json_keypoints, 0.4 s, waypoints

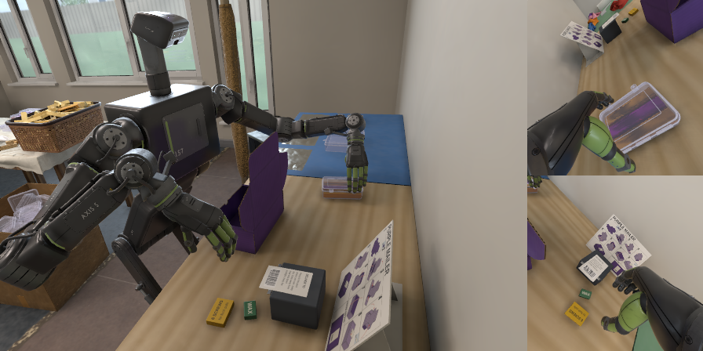R 398 -269 220, 0 0 -100, 91 42 0, 59, tips 15 10 124, 21 85 125, 4 84 125, -12 85 122, -27 87 109. L 470 421 50, -1 0 -100, -38 92 0, 96, tips 15 17 121, 22 -110 122, 4 -112 123, -13 -112 119, -28 -109 99. Base. Camera 806 -641 658, -50 73 -46, 84 53 -8
{"right": {"points": [397.7, -268.7, 339.9, 361.5, -285.7, 220.0, 433.5, -252.2, 219.8], "thumb": [14.9, 9.8, 124.2], "index": [20.8, 84.5, 125.4], "middle": [4.2, 84.0, 125.4], "ring": [-12.3, 85.0, 121.9], "little": [-27.3, 86.6, 109.1]}, "left": {"points": [470.4, 421.9, 169.8, 447.4, 475.0, 49.7, 491.7, 367.8, 49.9], "thumb": [15.1, 17.3, 120.7], "index": [21.6, -110.3, 121.8], "middle": [4.0, -111.8, 122.6], "ring": [-12.6, -111.5, 119.1], "little": [-28.3, -109.2, 99.0]}, "base": [0.0, 0.0, 0.000]}

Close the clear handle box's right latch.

{"right": {"points": [398.0, -268.8, 339.7, 361.8, -286.3, 219.8, 434.1, -252.5, 219.6], "thumb": [15.0, 9.6, 124.2], "index": [20.8, 84.7, 125.4], "middle": [4.3, 84.2, 125.4], "ring": [-12.3, 85.2, 121.9], "little": [-27.2, 86.5, 109.1]}, "left": {"points": [468.8, 421.0, 169.6, 447.1, 474.5, 49.4, 489.6, 366.5, 49.7], "thumb": [15.1, 17.6, 120.6], "index": [21.5, -110.4, 121.7], "middle": [4.0, -111.5, 122.7], "ring": [-12.6, -111.6, 119.1], "little": [-28.2, -108.9, 99.2]}, "base": [0.3, 0.0, 0.000]}
